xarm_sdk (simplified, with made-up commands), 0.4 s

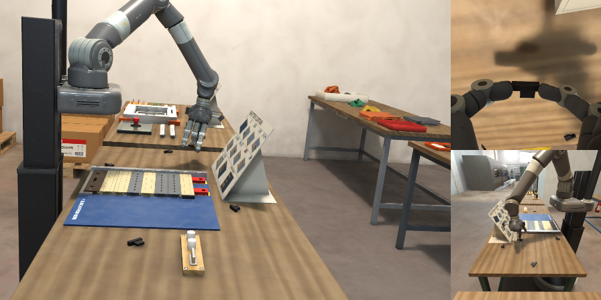R 482 268 80, -14 0 -99, -28 -96 4, 33, tips 0 -30 158, 30 113 166, 0 27 160, -30 118 163. Base. Camera 143 -1707 541, 23 95 -23, 97 -22 9
arm.set_servo_cartesian([482.3, 268.0, 79.7, 177.7, 7.6, -16.8])
arm.set_gripper_position(187)
arm.move_thumb(0.0, -29.9, 157.6)
arm.move_index(30.3, 113.0, 165.5)
arm.move_middle(0.0, 26.8, 159.5)
arm.move_ring(-30.3, 118.0, 162.9)
base.move(0.0, 0.0, 0.0)

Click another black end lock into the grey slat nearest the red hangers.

arm.set_servo_cartesian([450.6, 154.0, 76.9, 177.2, 8.0, -40.1])
arm.set_gripper_position(173)
arm.move_thumb(0.0, -29.4, 157.0)
arm.move_index(30.3, 113.1, 165.5)
arm.move_middle(0.0, 25.2, 158.8)
arm.move_ring(-30.3, 118.2, 163.0)
